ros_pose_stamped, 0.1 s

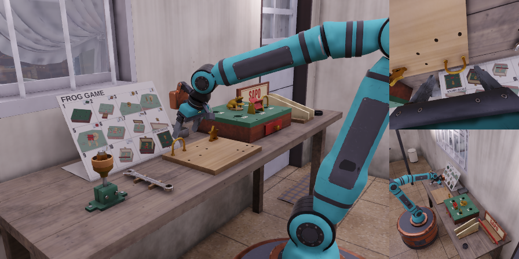R 229 427 888, 27 39 -88, -83 56 -1, 92. Base. Camera -898 235 1224, 95 13 -28, 13 -99 -3
pose: {position: {x: 0.2294, y: 0.4266, z: 0.8883}, orientation: {x: -0.457, y: 0.855, z: 0.112, w: 0.217}}
gripper: {position: 0.0918}
base: {forward: 0.0000, left: 0.0000, turn_left: 0.000}

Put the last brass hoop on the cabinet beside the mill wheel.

pose: {position: {x: 0.2275, y: 0.4285, z: 0.8868}, orientation: {x: -0.457, y: 0.855, z: 0.114, w: 0.216}}
base: {forward: -0.0001, left: 0.0001, turn_left: 0.000}
